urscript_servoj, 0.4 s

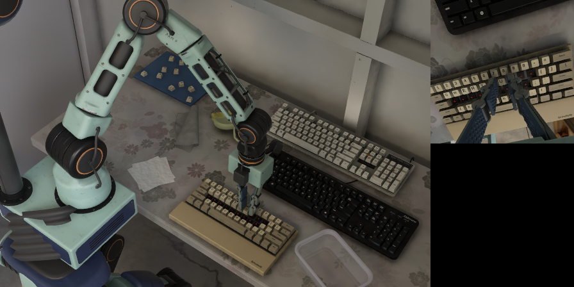R joints 9 33 -49 121 37 43 -82, 292 -310 48, 0 1 -100, 0 -100 -1, 20. Torso joints 251. Base. Camera -599 -873 1332, 56 42 -71, 60 -80 0
servoj([0.1652, 0.5719, -0.8518, 2.1038, 0.6463, 0.7551, -1.4341])
rq_move(218)
set_torso([0.251])
set_base([0.000, 0.000, 0.0000])

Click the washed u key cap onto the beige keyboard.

servoj([0.1603, 0.5598, -0.8607, 2.1078, 0.6353, 0.7598, -1.4304])
rq_move(254)
